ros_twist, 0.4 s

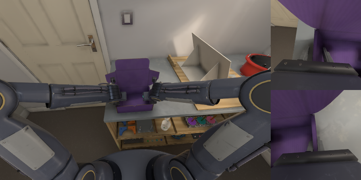R 451 -133 23, 50 0 -86, 0 -100 0, 9. L 456 73 34, 53 0 -85, 1 -100 0, 45. Base. Head -4 48. Camera 50 -7 560, 67 -5 -74, -8 -100 0

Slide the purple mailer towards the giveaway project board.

right_twist: {linear: {x: 0.000, y: 0.001, z: 0.000}, angular: {x: 0.00, y: 0.00, z: 0.00}}
right_gripper: {position: 0.007}
left_twist: {linear: {x: -0.002, y: 0.005, z: -0.009}, angular: {x: 0.00, y: 0.00, z: 0.00}}
left_gripper: {position: 0.006}
cmd_vel: {linear: {x: 0.000, y: 0.000}, angular: {z: 0.000}}
head: {pan: 0.00, tilt: 0.00}
